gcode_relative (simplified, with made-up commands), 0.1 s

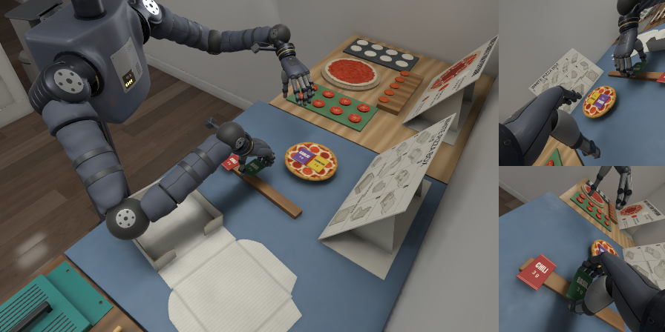R 501 -70 61, 0 0 -100, 54 84 0, 64, tips 15 7 125, 21 85 126, 4 85 125, -13 85 122, -27 82 109. L 589 185 153, 20 -30 -93, -51 78 -36, 96, tips 15 12 123, 21 -105 124, 4 -107 125, -13 -107 122, -28 -104 102. Base. Camera 614 -795 821, -12 68 -72, 98 20 3

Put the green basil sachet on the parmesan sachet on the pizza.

T1 G91 G1 X21.6 Y8.5 Z1.8 A0.0 B0.0 C0.0 S49.1
